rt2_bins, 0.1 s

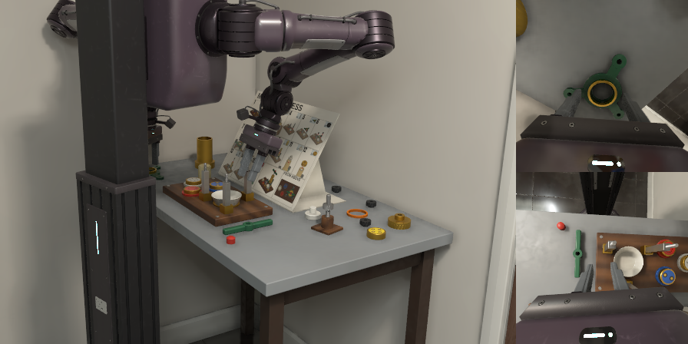R 241 -80 126, -36 15 -92, 13 99 11, 32. L 302 431 34, 0 0 -100, -95 -31 0, 76. Base. Camera -944 -1235 630, 70 66 -29, 69 -72 2

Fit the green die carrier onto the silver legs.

0 138 119 128 138 117 138 168 128 128 126 127 128 128 78 128 128 128
